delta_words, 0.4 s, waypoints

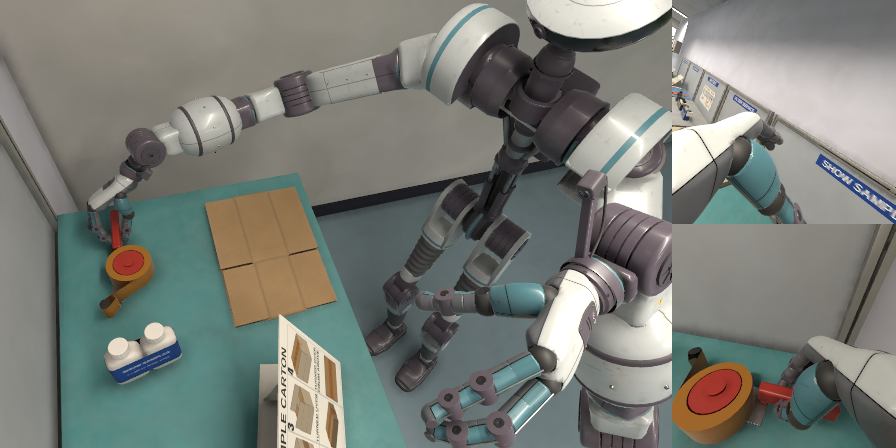R -466 1101 754, 13 88 -45, -96 -1 -29, 16, tips 21 40 153, 29 76 154, 6 76 155. L 149 447 189, -90 44 -2, 11 26 96, 119, tips 21 14 152, 30 -130 154, 6 -130 154. Base. Camera 1137, 9 79 61, 99 -11 0

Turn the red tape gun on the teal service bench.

R right 24 up 1 away 19 cw 18 close 15t504532487i500479492m501488495 L right 0 tipaway 0
